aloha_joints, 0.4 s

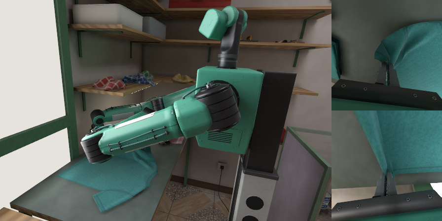R joints 63 11 -73 60 46 -85 50, 740 -89 844, 20 -17 -96, 5 98 -17, 3. L joints 65 9 -92 107 -129 85 -74, 450 -106 891, 22 -15 -96, -12 98 -18, 5. Torso joints 697. Base. Camera 78 775 1387, 26 -92 -28, -96 -28 5
[1.140, 0.160, -1.599, 1.869, -2.254, 1.489, -1.285, 0.04, 1.104, 0.192, -1.282, 1.052, 0.809, -1.487, 0.868, 0.03, 0.697, 0.000, 0.000, 0.000]

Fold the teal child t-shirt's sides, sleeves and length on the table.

[1.149, 0.354, -1.581, 2.002, -2.213, 1.332, -1.486, 0.06, 1.133, 0.107, -1.321, 0.972, 0.772, -1.539, 0.877, 0.00, 0.696, 0.000, 0.000, 0.000]
